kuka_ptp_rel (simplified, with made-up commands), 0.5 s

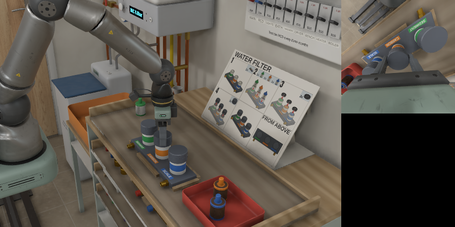R joints 56 26 34 113 -20 46 17, 446 -216 105, 0 0 -100, 46 89 0, 58. Torso joints 524. Camera -64 -1145 752, 44 76 -47, 86 -50 0

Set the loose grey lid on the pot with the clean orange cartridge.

PTP_REL {A1 -12.33, A2 -2.29, A3 -15.18, A4 0.04, A5 9.15, A6 -1.59, A7 56.31}
GRIP(47.7)
